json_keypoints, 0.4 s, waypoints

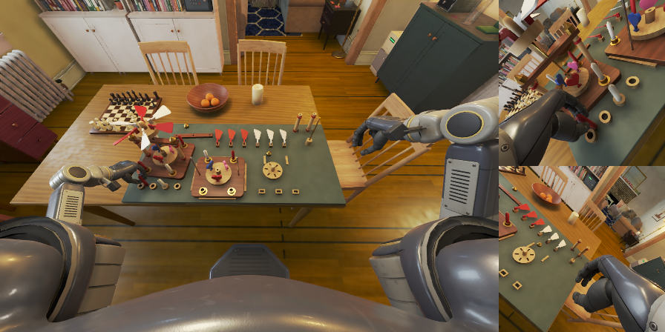R 414 -337 318, 0 0 -100, 98 17 0, 17, tips 15 31 125, 24 63 125, 6 63 125, -10 40 66, -21 39 60. L 431 469 73, 0 -1 -100, -94 34 0, 6, tips 16 -39 124, 24 -61 125, 6 -58 125, -10 -40 64, -21 -40 57. Base. Head 0 58. Camera 101 0 712, 53 0 -85, 0 -100 0
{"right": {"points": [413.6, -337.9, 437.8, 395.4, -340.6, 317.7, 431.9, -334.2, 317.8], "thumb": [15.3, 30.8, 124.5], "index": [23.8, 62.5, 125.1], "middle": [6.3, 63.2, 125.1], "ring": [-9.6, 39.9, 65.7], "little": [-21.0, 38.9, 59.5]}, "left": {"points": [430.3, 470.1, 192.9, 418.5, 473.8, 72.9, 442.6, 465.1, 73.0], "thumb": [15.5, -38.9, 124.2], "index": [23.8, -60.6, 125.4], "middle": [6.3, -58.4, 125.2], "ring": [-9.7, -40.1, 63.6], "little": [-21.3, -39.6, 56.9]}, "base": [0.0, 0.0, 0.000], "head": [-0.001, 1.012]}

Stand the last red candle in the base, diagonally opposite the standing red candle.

{"right": {"points": [413.6, -337.8, 437.8, 395.5, -340.4, 317.8, 431.9, -334.1, 317.8], "thumb": [15.3, 30.9, 124.5], "index": [24.5, 62.4, 125.1], "middle": [6.2, 63.1, 125.1], "ring": [-9.6, 40.0, 65.7], "little": [-20.7, 39.2, 59.5]}, "left": {"points": [430.1, 470.2, 198.4, 421.0, 473.0, 78.3, 439.8, 466.2, 78.4], "thumb": [16.2, -50.3, 120.0], "index": [22.8, -54.2, 123.8], "middle": [6.1, -53.2, 122.9], "ring": [-9.7, -40.1, 60.6], "little": [-20.3, -40.6, 54.9]}, "base": [0.1, 0.0, 0.000]}
